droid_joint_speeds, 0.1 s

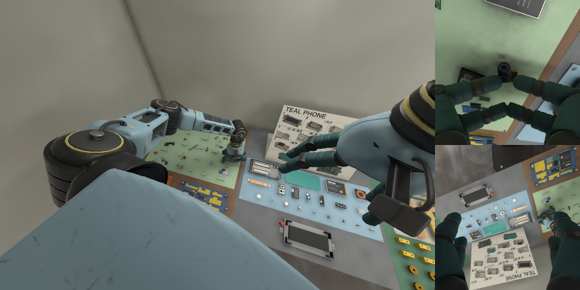R joints 120 31 -79 122 127 -98 5, 280 -55 488, 0 0 -100, 0 100 0, 112, tips 19 -66 131, 19 66 131, -19 66 131, -19 -66 131. L joints 54 35 -90 73 -103 65 -16, 447 186 12, -14 -10 -99, 57 -82 0, 10, tips 19 13 109, 19 -13 108, -19 -6 107, -19 6 107. Torso joints 885. Base. Camera 110 42 719, 43 33 -84, 60 -80 0

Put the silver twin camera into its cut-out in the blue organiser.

[0.00, 0.00, 0.00, 0.00, 0.00, 0.00, 0.00, 0.00, 0.000, 0.000, 0.000, 0.000, 0.000, 0.000, 0.000, 0.000, 0.000, 0.000, 0.000, 0.000, -0.22, 0.55, -0.03, 1.05, -0.39, -0.21, 1.51, 1.00, 0.000, 0.000, 0.000, 0.000, 0.000, 0.000, 0.000, 0.000, 0.000, 0.000, 0.000, 0.000, 0.000, 0.000, 0.000, 0.00]
